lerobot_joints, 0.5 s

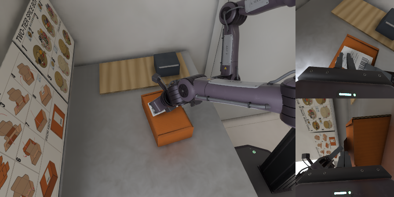R joints 38 44 -112 89 75 -23 -36, 522 -186 956, 99 13 -7, -7 -1 -100, 0. L joints 87 -4 -124 60 -22 5 -74, 603 -168 972, 30 -52 -80, -86 -51 0, 12. Torso joints 868. Base. Camera 693 387 1653, -7 -65 -75, -99 16 -5
{"right_j1.pos": 38.2, "right_j2.pos": 43.6, "right_j3.pos": -112.0, "right_j4.pos": 89.2, "right_j5.pos": 75.0, "right_j6.pos": -22.6, "right_j7.pos": -35.6, "right_grip.pos": 0, "left_j1.pos": 86.7, "left_j2.pos": -4.3, "left_j3.pos": -124.1, "left_j4.pos": 59.5, "left_j5.pos": -21.7, "left_j6.pos": 5.2, "left_j7.pos": -74.5, "left_grip.pos": 11, "t1.pos": 868.0, "forward.pos": 0.0, "left.pos": 0.0, "turn_left.pos": 0.0}

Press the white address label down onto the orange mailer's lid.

{"right_j1.pos": 38.2, "right_j2.pos": 43.6, "right_j3.pos": -112.0, "right_j4.pos": 89.2, "right_j5.pos": 74.8, "right_j6.pos": -22.7, "right_j7.pos": -35.4, "right_grip.pos": 1, "left_j1.pos": 82.3, "left_j2.pos": -8.0, "left_j3.pos": -125.5, "left_j4.pos": 52.4, "left_j5.pos": -20.3, "left_j6.pos": 6.1, "left_j7.pos": -75.7, "left_grip.pos": 11, "t1.pos": 868.0, "forward.pos": -0.1, "left.pos": 0.2, "turn_left.pos": 0.0}
